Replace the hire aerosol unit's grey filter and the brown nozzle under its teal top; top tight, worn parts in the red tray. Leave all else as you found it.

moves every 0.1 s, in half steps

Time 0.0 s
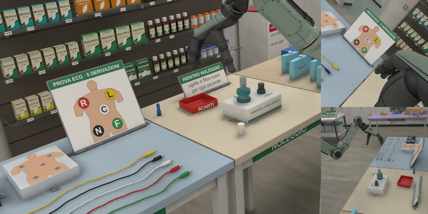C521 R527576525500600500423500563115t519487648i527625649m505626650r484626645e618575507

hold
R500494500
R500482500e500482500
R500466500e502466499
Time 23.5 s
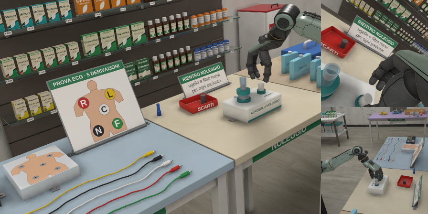C521 R581612597500600500462500592047t520523649i530589650m508588650r486550575e668580531

R474456481500538500500t500494500r500499505
R464464474498538499500t500498500r500499503
R458470469498538499500
R455480466500538497500
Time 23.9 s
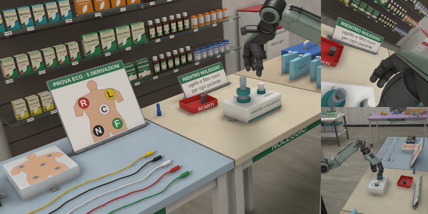C521 R574604592499600500490500600058t519517649i530594650m508594650r486549580e656579535

R454488465500536497500
R458498469500536500500
R466510475499536502500
R474524481498538499500
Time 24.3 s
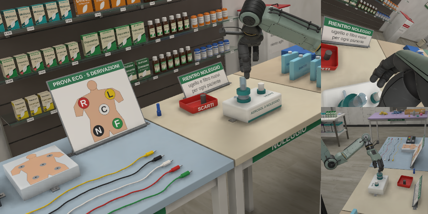C521 R565603585500600500519500598058t519518649i530594650m508594650r486548580e642576537

R480538487498536499500
R486550492500532500500
R495558496499530502500
R498550499499520502500
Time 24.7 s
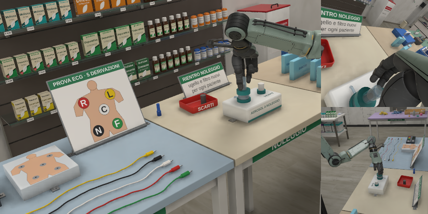C521 R562614583500600500544500590058t519518649i530594650m508594650r486548580e635574537

R500536500500510500500
R500518500
hold
hold
hold
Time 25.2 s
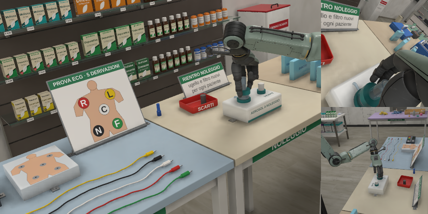C521 R561619583500600500548500588058t519518649i530594650m508594650r486548580e634573537

R502500501t500503500i500498500m501499500
R502500501499498502500t500506500i500495500m501495500
R502500501499496502500m500495500
R500500500500496500500t500504500i500495500m500495500
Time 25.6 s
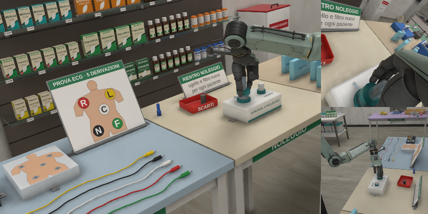C521 R562619583500600500546500589048t520522649i530590650m508590650r486548580e635574537

Rt500504500i500495500m500495500
R500500500500494500500t500499500i500499500m500495500
R500500500500476500500t501511498i500494499m500495498r500500499
R500500500500458500500t502525494i499488497m499490496r500500496
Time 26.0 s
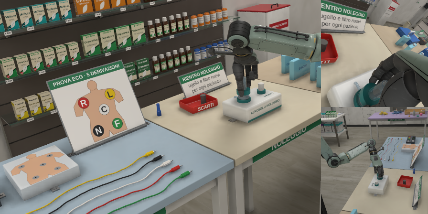C521 R562619583500600500534500594044t521524648i531587650m508587649r486548579e637575537

R501498498500438500500t502535490i498483496m499485495
R500496500500424500500r500500496
R500496500502420501500t498534490i498482496m501484495r500500497
R500496500500422503500r500500497
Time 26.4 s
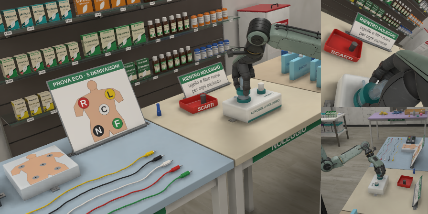C521 R562619583501600500479500598042t521526648i530587650m507586649r486549574e652579535

R502496501500426503500r500501497
R502496501502432501500
R502496501502438501500i498483496r500501497
R502496501499440502500
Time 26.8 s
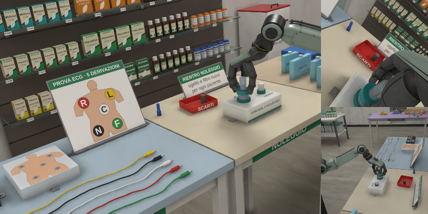C521 R562619583501600500433500574042t520526648i531586650m508587650r486550570e663580533

R502496501499440502500r500501497
R502496501499442502500
R502496501500442500500
R502496501500442500500r500501499
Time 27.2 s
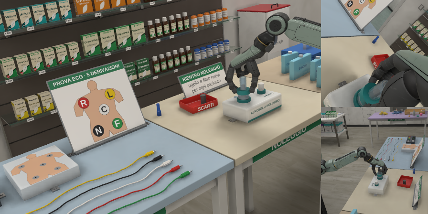C521 R562619583501600501407500537042t520526648i531586650m508587650r486551568e664580534

R502496501499442502500
R502496501499440502500
R502496501500438500500
R500496503498434499500
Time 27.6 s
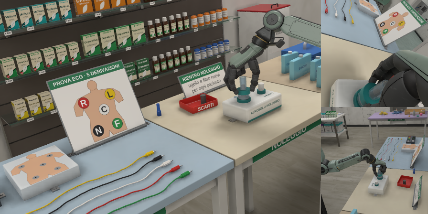C521 R562619583500600501400500491042t520526648i531586650m508587650r486551567e660579538

R500496503498430499500
R499496502498424499500
R499496502498418499500
R500496503498414499500
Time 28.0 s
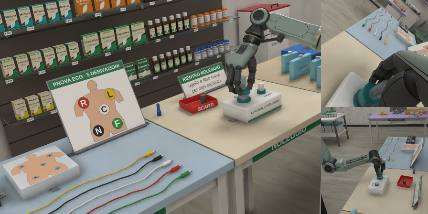C521 R562618584499600501423500436042t520526648i531586650m508587650r486551567e648576549

R499496502498412499500
R499496502498418496500
R499496502498434496500
R499496502498456499500
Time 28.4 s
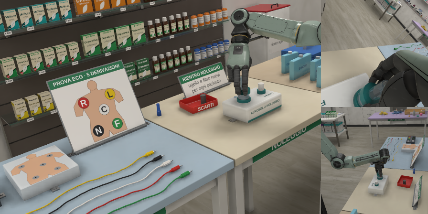C521 R562618584499600501468500405042t520526648i531587650m508587650r486551567e634569560

R500496500498480499500
hold
hold
R500498500t500519496i499490498m500490497
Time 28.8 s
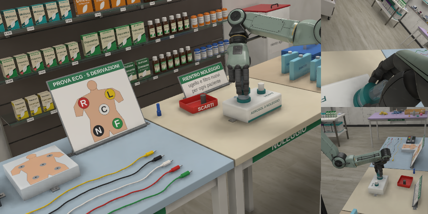C521 R562618584500600500472500404042t520526648i531586650m508587650r486551567e632568561

R500500500500502500500t500502500i500499500m500499500
R502502501500504500500t500499500i500501500m500501500
hold
R500502500500504500500t500500499i499501500m500501500
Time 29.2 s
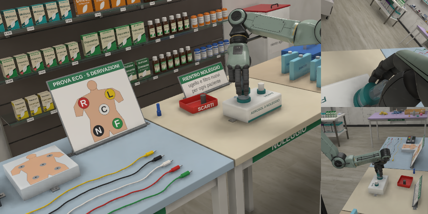C521 R562618584499600500470500404046t520524649i532588650m508589650r486551567e633568561

R500500500500506500500t500499500
R500500500500522500500t500496500i500504500m500504500
R500500500500542500500t500493500i500507500m500507500r500498505
R503500500500566500500t500495500i500507500m500505500r500499506
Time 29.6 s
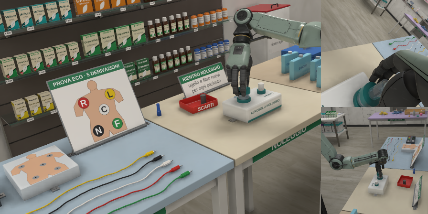C521 R562618584500600500448500415057t520519648i531594650m508594650r486550570e637571558

R503500500500584500500t500498500i499502500m500501500r500499506
R501500498500586500500i500498500r500499506
R501500498500584500500t500501500r500499506
R501500498502580501500i500499500r500499504
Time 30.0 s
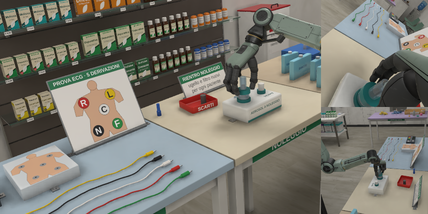C521 R562619584501600500407501464057t519518648i531594650m508594650r486549578e651577547

R501500498502574501500
R500500497502570501500r500500501
R500500497502566501500
R500500500502562501500
